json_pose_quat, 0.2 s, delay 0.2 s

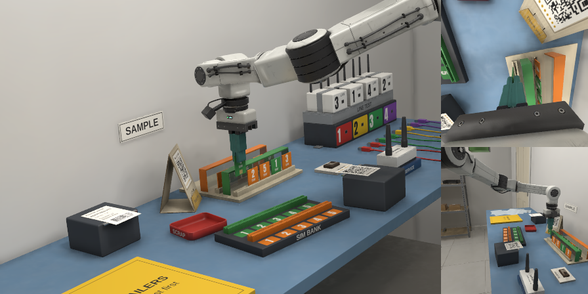R 818 256 111, 0 0 -100, 99 17 0, 2. Base. Camera -553 1436 607, 75 -61 -25, -65 -76 -8
{"arm": {"position": [0.818, 0.256, 0.111], "rotation": [0.000, -0.644, -0.765, -0.002], "gripper": 0.002}, "base": [0.000, 0.000, 0.000]}

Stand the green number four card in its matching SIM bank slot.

{"arm": {"position": [0.756, 0.271, 0.165], "rotation": [-0.001, -0.662, -0.750, 0.001], "gripper": 0.000}}
